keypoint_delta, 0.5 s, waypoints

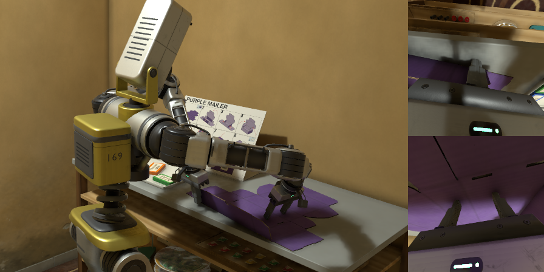R 278 750 1697, -26 90 34, -78 0 -62, 69. L 11 743 1769, 19 97 15, -62 0 78, 0. Base. Camera 768, 1 28 96, 100 -5 0

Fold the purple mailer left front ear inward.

R499512500502500500496500494 L560489528501500500501500500 B500500500
